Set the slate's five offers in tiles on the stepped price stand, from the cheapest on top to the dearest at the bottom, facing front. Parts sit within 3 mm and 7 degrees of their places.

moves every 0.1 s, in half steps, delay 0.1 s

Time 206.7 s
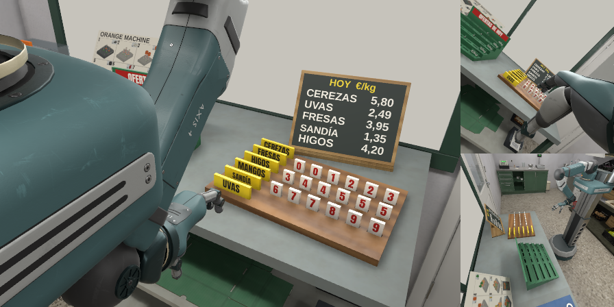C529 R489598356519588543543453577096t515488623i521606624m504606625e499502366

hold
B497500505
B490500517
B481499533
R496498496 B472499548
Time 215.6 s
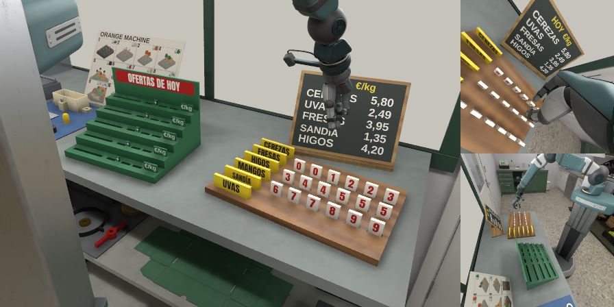C529 R568587439501594465561528574012t515528624i516565625m506543575e494466410

R541494459496504504500
R520496478499502501500
hold
hold
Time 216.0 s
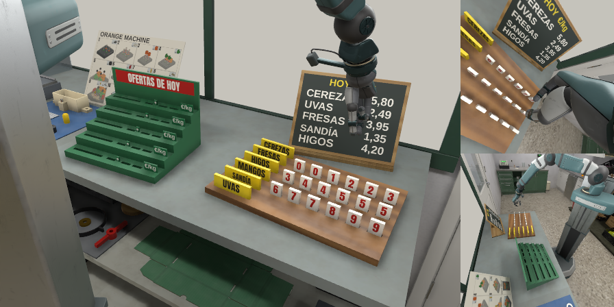C529 R575586432497593462562531572012t515528624i516565625m506543575e498471405

hold
R500502500
R500512500e500512500
R500526500e500526500
R500540500e500538500
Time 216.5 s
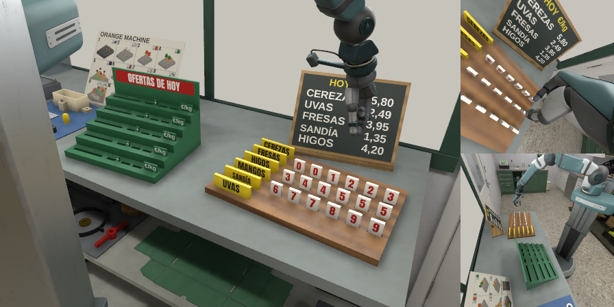C529 R575587432498593462562531572012t515528624i516565625m506543575e498472405

R500546500e501544501
R500544500e500542500
R500540500e497538500
R500540500e500540500
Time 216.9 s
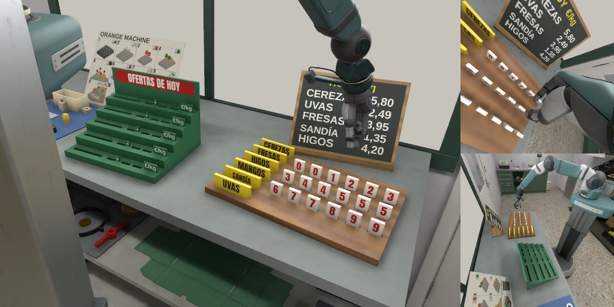C529 R575597432498593462562531572012t515528624i516565625m506543575e498481405

R500536500e500536500
R500532500e500532500
R500532500e500532500
R499532499e500532500
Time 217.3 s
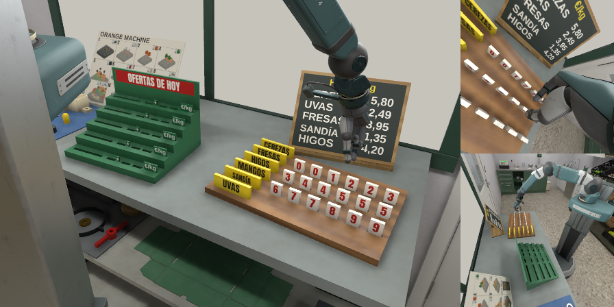C529 R575605432498593462562531572012t515528624i516565625m506543575e498489405

R499534499e500534500
R500536500e500536500
R500534500e500534500
R500532500e500532500
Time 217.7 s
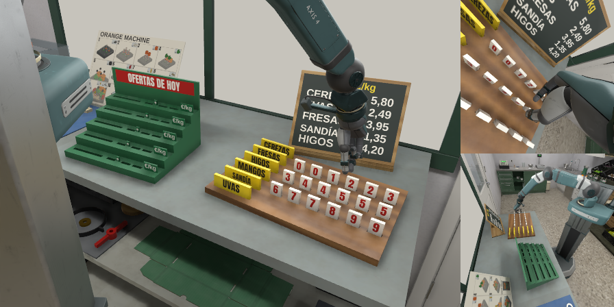C529 R575612431498593462562531572012t515528624i516565625m506543575e498497405

R500530500e500532500
R500528500e497530500
R499522501e497524500
hold
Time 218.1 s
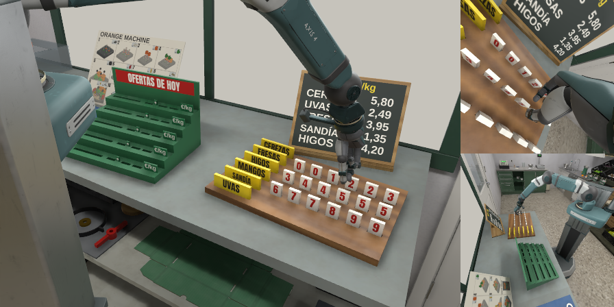C529 R575619431498593462562531572012t515528624i516565625m506543575e498504405

R500500500
hold
hold
hold
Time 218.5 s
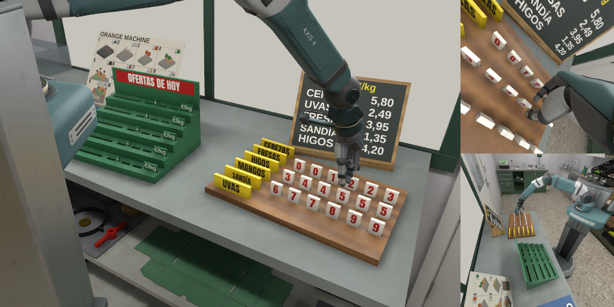C529 R575620431498593462562531572012t515528624i516565625m506543575e498505405

R501518499
R501536499
R503540500
R501534501
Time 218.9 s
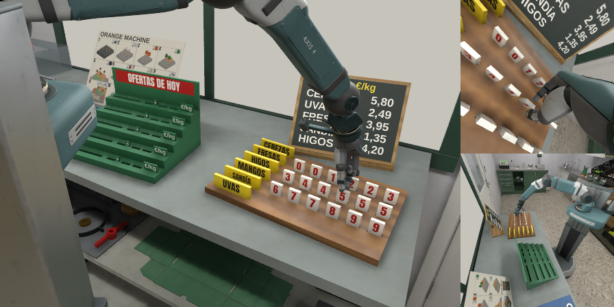C529 R575625431498593462562531572012t515528624i516565625m506543575e498508405

R500526500
R499516499t500505500i500496500
R500508500
Rt500505500i500495500
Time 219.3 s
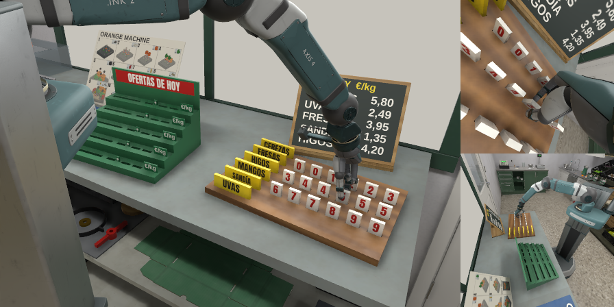C529 R575630431498593462562531572007t515531624i516563625m506543575e499514405

Rt500505500i500495500
Ri500495500
Rt500504500i501495500
Ri500498500
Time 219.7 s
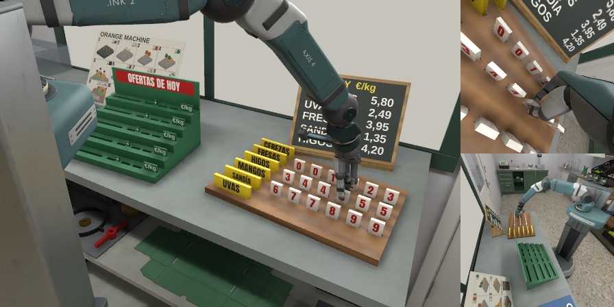C529 R575630431498593462562531572001t516535625i516558626m506543575e499514405

Rt500504499i501496499m500500499
R497498500t500505498i501495498m500500497
R490494504t500507498i501493498
R484490509500498500500m500500497
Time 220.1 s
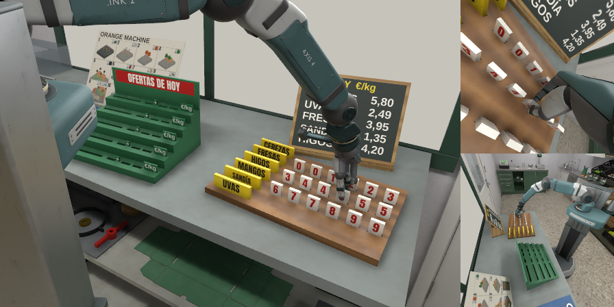C529 R575630432498593462562531572000t516536624i516557626m506543573e499513405

R486492511m500500497
R487496510500498500500t500505499m500500497
R490492507
R491482505500498500500m500500497
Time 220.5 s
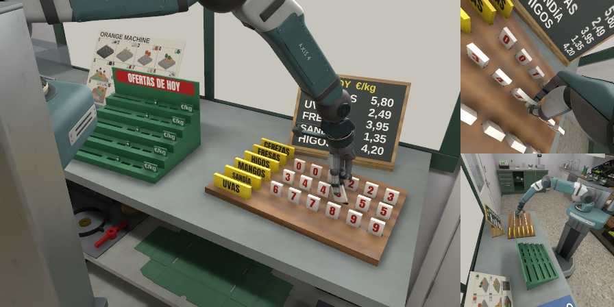C529 R572628434499593463561530573000t516536625i516557626m506543569e498510406

R490472504
R484464507
R473446512
R454430519503500500500
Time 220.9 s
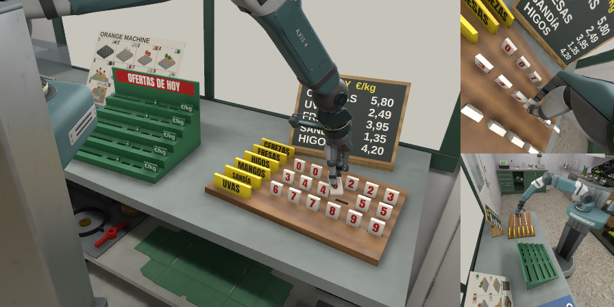C529 R569622435499593463561530574000t516536625i516557626m506543567e497504407

R431424524504502499500
R412424526507502499500
R397434528508504500500
R392444528510506502500
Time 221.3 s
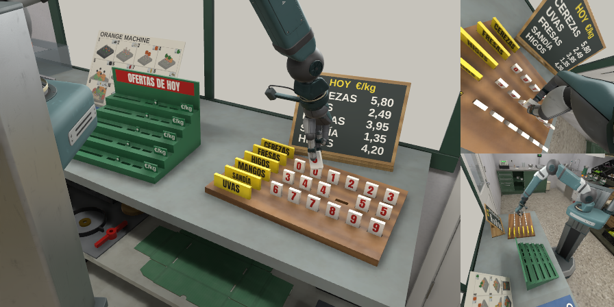C529 R553605440500594467562526574000t515536625i516557626m506543567e488484408

R386454528510506502500
R382462529510506502500
R379468529513504502500
R379474529513504502500
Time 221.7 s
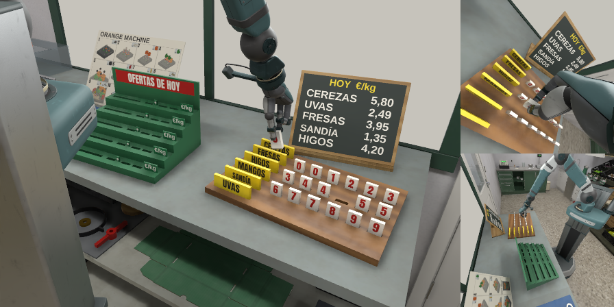C529 R529596447499597475565520574000t515536625i516557626m506543567e475467410

R377480530513502505500
R376484529513500505500
R376490529513500505500
R375494530514498506500
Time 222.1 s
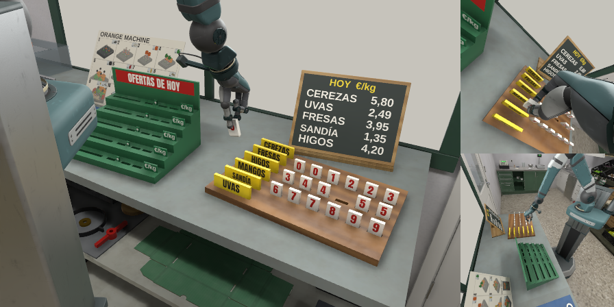C529 R503592453497599485565513575000t515536625i516557626m506543567e461457411

R375498530514496506500
R375502530515494508500
R373506532514492509500
R373510532514490509500
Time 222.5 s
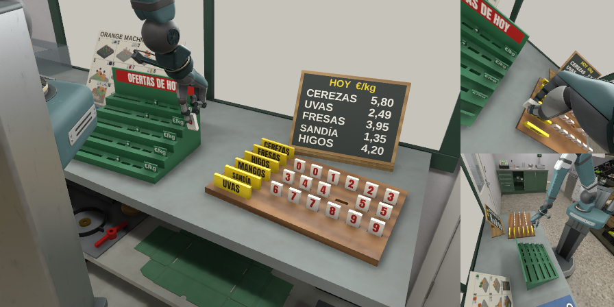C529 R473592459493600496561507579000t515536625i516557626m506543567e448453416

R376516532514490512500
R376522532514488512500
R376530532512486513500
R377538533512486513500
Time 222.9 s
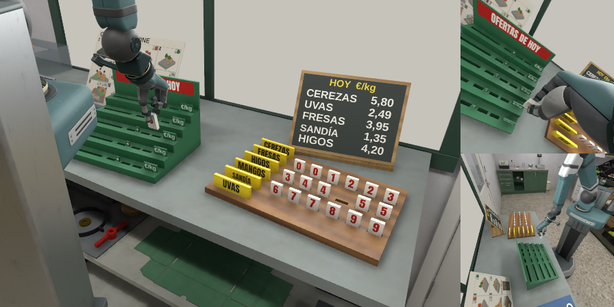C529 R450595465486599504555504583000t515536625i516557626m506543567e441455423

R383550533511488514500
R390560532511488514500
R407572530508490512500
R430578525507492510500
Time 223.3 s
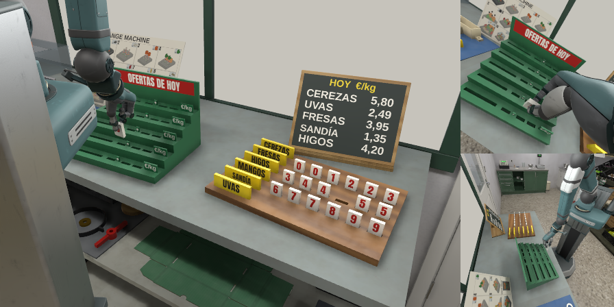C529 R427606472476597510547502588000t515536625i516557626m506543567e430465438

R458570517504496507500
R481554512
R494530505
R499510501
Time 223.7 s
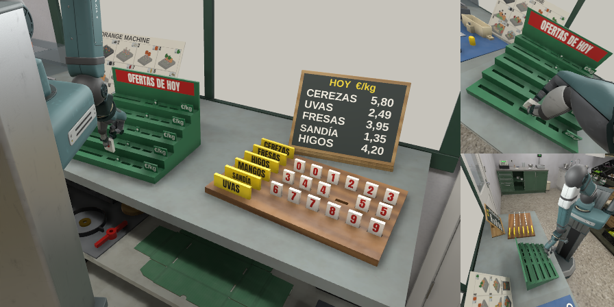C529 R419619475472595511544502590000t515536625i516557626m506543567e425481450

hold
hold
R498506507489502503500
R498512510479502504500
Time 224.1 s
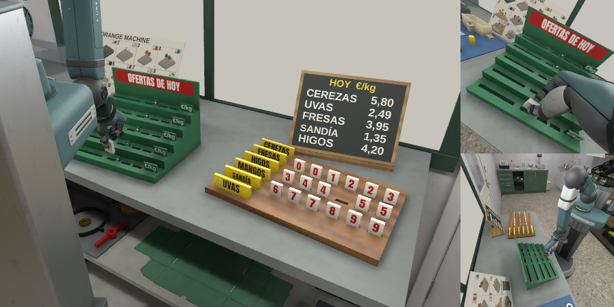C529 R419620475472595510545503589000t515536625i516557626m506543567e425482451

R500514508483500502500
R500514506
R501516504
R500518503
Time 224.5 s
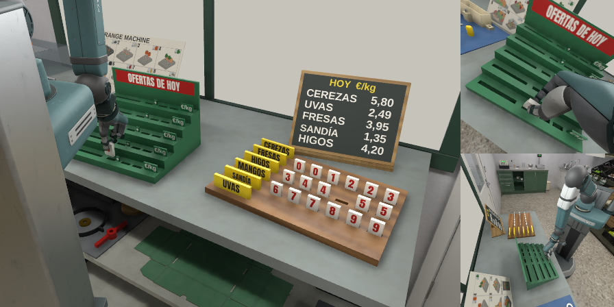C529 R419623477471596501545513588000t515536625i516557626m506543567e424482451

R500516503
R501514501503500500500
R500512500511500500500
R499512499521500499500
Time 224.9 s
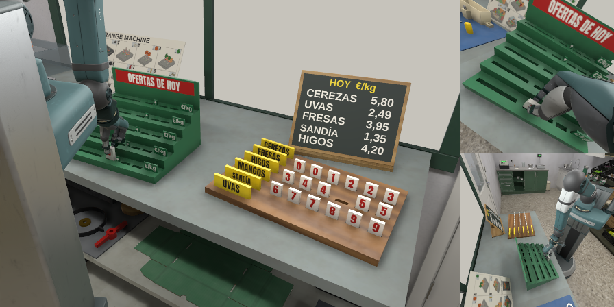C529 R419627477471596505545509589000t515536625i516557626m506543567e425487453

R497512497528498498500
R496510498527496497500
R499506499517498498500
R500502500
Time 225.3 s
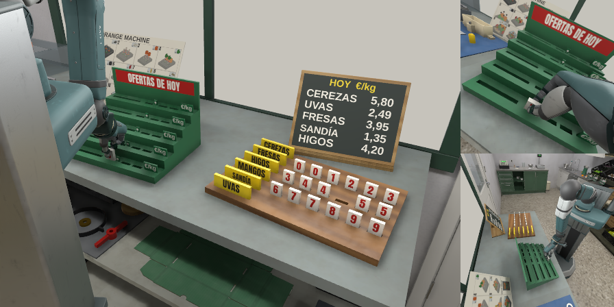C529 R418629478473594520544494590000t516536625i516556626m506543567e424495456

R500500500503500500500
hold
hold
Rt501504499i501496499
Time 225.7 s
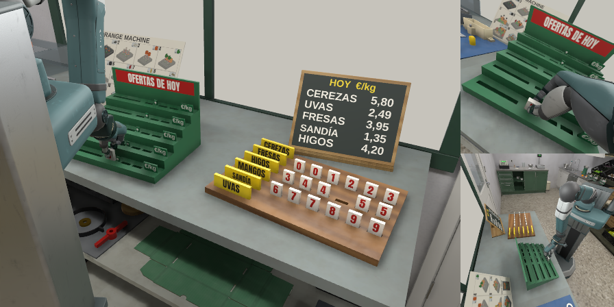C529 R418629478473594522544492590000t516536625i516556626m506543567e424497457

Rt500501500i500499500
Rt500499500i500501500
Rt500497500i500503500
Rt500495500i499505500
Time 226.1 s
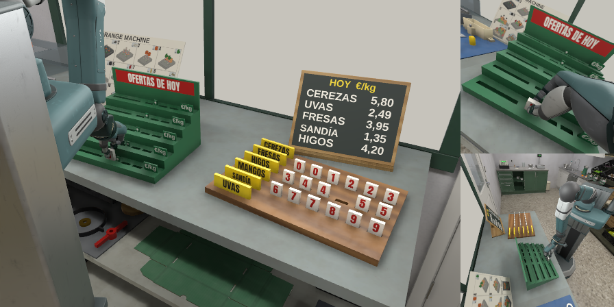C529 R418629478473594522544492590000t516535625i516558626m506543567e424497457

Rt500495500i499506500m500500502
Ri499504500
Rt500499500m500500502
Rm500500502
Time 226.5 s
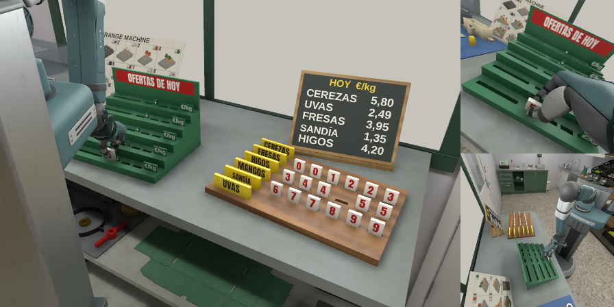C529 R418629478473594522544492590007t515531625i515562626m506543569e424497457

Ri500501500m500500502
R500498500m500500502
R500484500m500500502
R503470497i500501499m500500502
R516470491497502497500m500500502
R534478484495504494500t500497500i500503500m500500502
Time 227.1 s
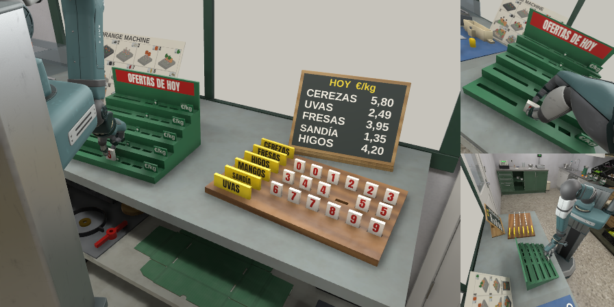C529 R418625478473594522544492590008t515531625i515563626m507543572e424493456

R562482475492508491500m500500502
R586484466490512487500
R603486458489514486500
R614488455486516485500
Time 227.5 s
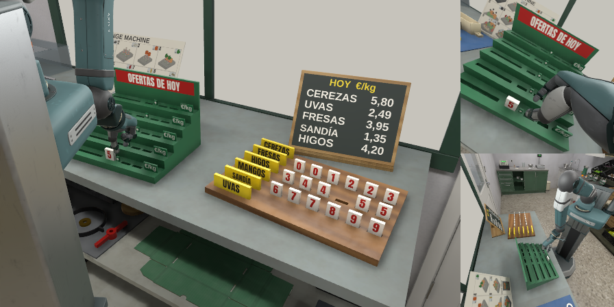C529 R434621471481597517549494587012t515528625i516566625m507543574e438485450

R620490452483516485500
R622492451482516487500
R623492453483516488500
R623494453483516491500
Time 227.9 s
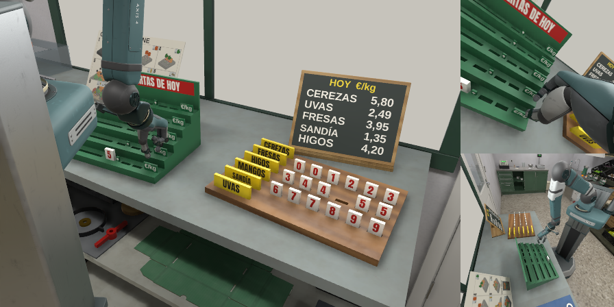C529 R459619460492599507559499581012t515528625i516566625m507543574e456479440

R624494451482514492500
R626496453480512494500
R627496451482510495500
R626496450482508495500
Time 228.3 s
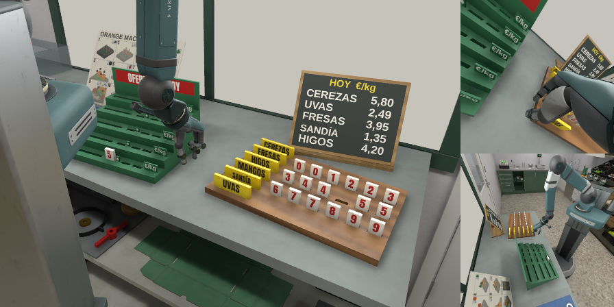C529 R481618452497600496566505575012t515528625i516566625m507543574e467476429

R626496450483506497500
R626498450482504498500
R626500450483502500500
R624500451484500501500
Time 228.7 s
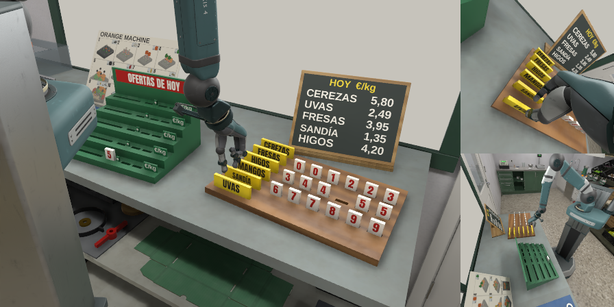C529 R508617441498599483570514570012t515528625i516566625m507543574e477475417

R623500450483498502500
R623500450484496504500
R623500450486496502500
R619504451487494504500
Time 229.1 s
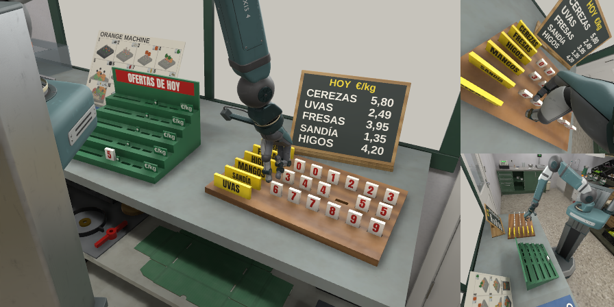C529 R534617430496596471569524569012t515528625i516566625m507543574e486480407

R612506455487492504500
R602508459490492504500
R577510468491494503500
R552510479496494501500
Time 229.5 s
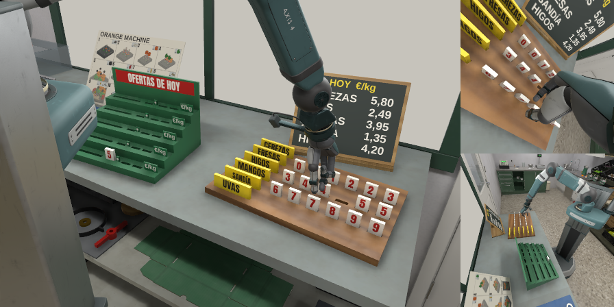C529 R558619420494592462564533569012t515528625i516566625m507543574e494490401

R526506489
hold
hold
R500500500500500500500
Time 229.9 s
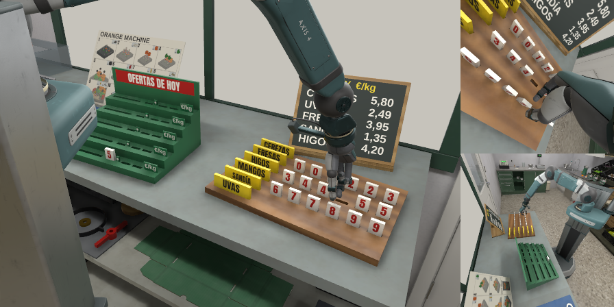C529 R565620417494591460562535570012t515528625i516566625m507543574e497496399

hold
hold
R499518499
R499534499
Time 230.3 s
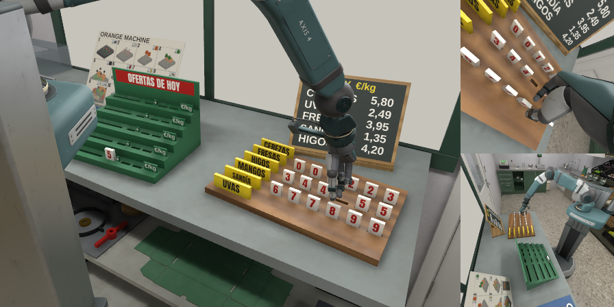C529 R565620417494591459562535570012t515528625i516566625m507543574e497496399

R501540499
R501534501
R500524500
R499516501t500507500i500495500
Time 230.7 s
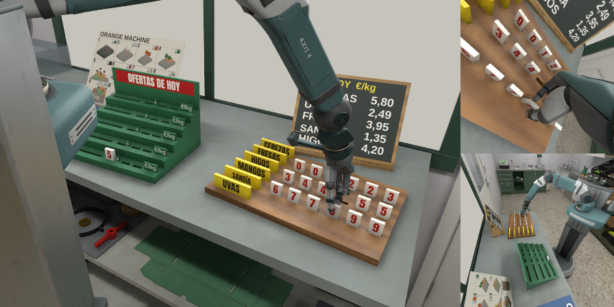C529 R565628417494591459562535570012t515528625i516566625m507543574e499502399

R500508500
Rt500507500i500495500
Rt500506500i501494500
Rt500506500
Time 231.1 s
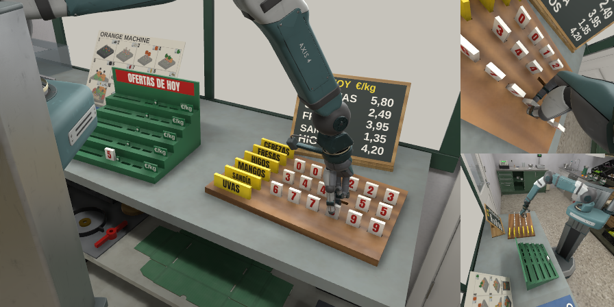C529 R565630417494591459562535570003t515535625i516561626m507543574e499504400

Rt499506500i500496500
Rt500504498i500496498m500500499
Rt501505497i501493497m500500497
R497500500
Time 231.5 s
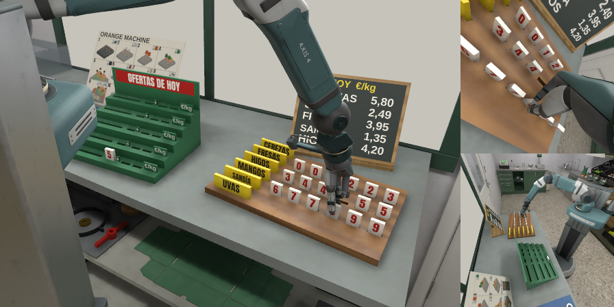C529 R565630417494591459562535570000t515537625i516559626m507543574e499504400

R493494504i501494498m500500497
R486490508500498500500m500500497
R484492509500496500500t500505499i501495499m500500497
R488494508
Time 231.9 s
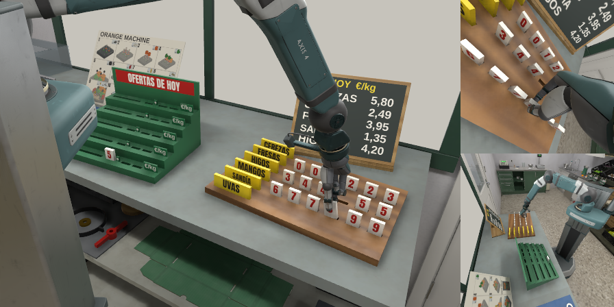C529 R564629418495591460562535571000t516537624i516558625m507544570e499502400

R491490505m500500497
R493484504
R494474503
R493462504500498500500
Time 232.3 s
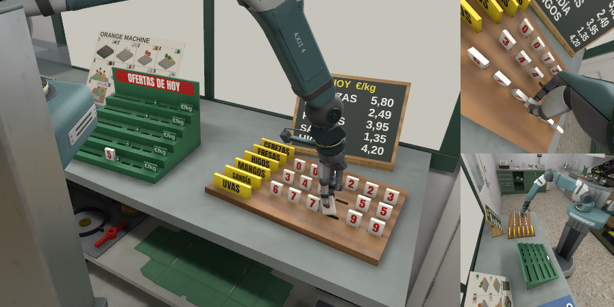C529 R562625420495591460561535571000t516537624i516558626m507544567e497498401

R487444515
R478428529503500500500
R462420547504500499500
R444422564506498497500
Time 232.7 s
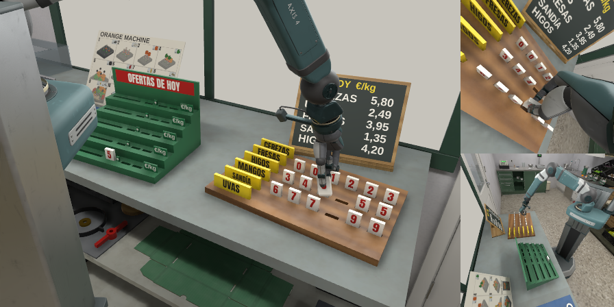C529 R558613424496592461561534572000t516537624i516558626m507544567e493489402

R430434574509498497500
R421446580509498497500
R416456580510498499500
R410462577510498499500
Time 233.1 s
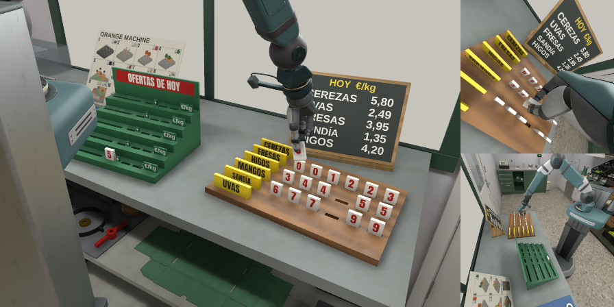C529 R543599440499594467560527575000t516537624i516558626m507544567e482474407

R405468574511498500500
R399474571513498499500
R395480566513496499500
R391482562513496502500
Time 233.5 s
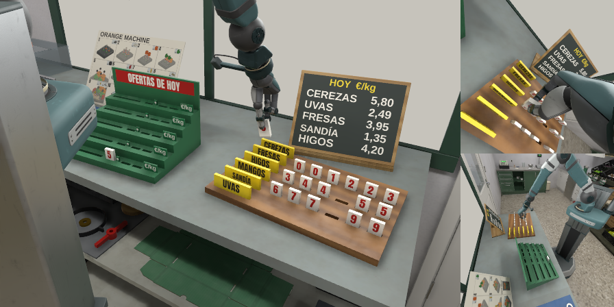C529 R522593456501597475559519579000t516537624i516558626m507544567e470464413

R387486555514498503500
R383490550514496503500
R381496543514496503500
R379498538514496506500
